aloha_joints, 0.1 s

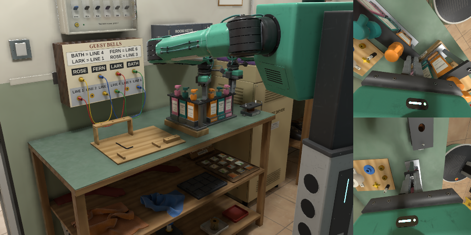R joints 72 18 -81 67 -106 86 119, 703 -94 156, 0 0 -100, -94 -34 0, 9. L joints 79 28 -95 87 -99 79 -69, 628 116 158, 0 -1 -100, -78 62 0, 8. Torso joints 751. Base. Camera -809 821 594, 88 -33 -32, -36 -93 -2
[1.378, 0.495, -1.656, 1.519, -1.729, 1.377, -1.200, 0.07, 1.264, 0.321, -1.422, 1.176, -1.857, 1.502, 2.071, 0.08, 0.751, 0.000, 0.000, 0.000]

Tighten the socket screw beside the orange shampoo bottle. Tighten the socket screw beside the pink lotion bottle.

[1.392, 0.489, -1.682, 1.515, -1.721, 1.369, -1.719, 0.00, 1.245, 0.316, -1.389, 1.172, -1.889, 1.524, 2.541, 0.00, 0.751, 0.000, 0.000, 0.000]
